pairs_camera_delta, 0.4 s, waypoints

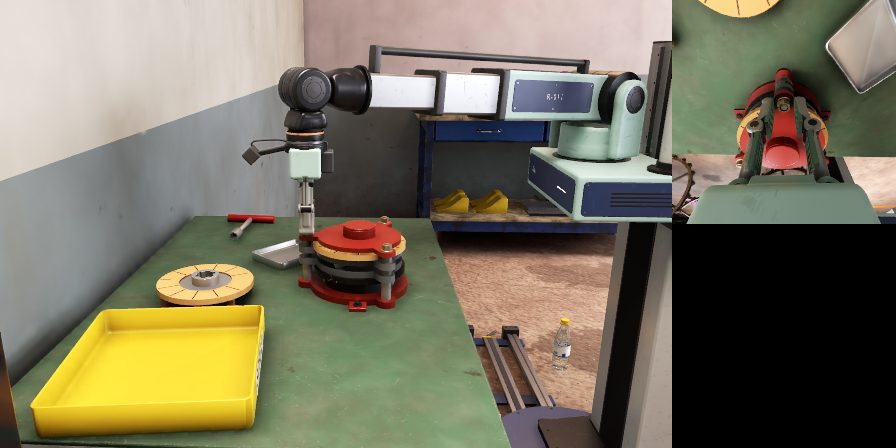R -51 -2 1012, 0 96 28, -1 -28 96, 24. Base. Camera 401, 0 -96 -28

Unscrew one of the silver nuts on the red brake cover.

position x=+0 y=+0 z=+0 rotation rx=+0.2 ry=+56.8 rz=+16.8 | base forward=+0 left=+0 turn_left=+0.0
